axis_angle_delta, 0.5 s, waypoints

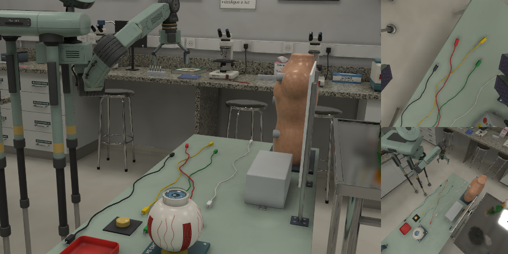R 569 -56 1111, 5 7 -100, 99 12 6, 120. Base. Camera 448 -1810 1294, 12 96 -25, 99 -11 3

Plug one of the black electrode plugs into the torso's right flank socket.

position: 0.0 0.0 0.1
base: 0.5 0.4 -3.1
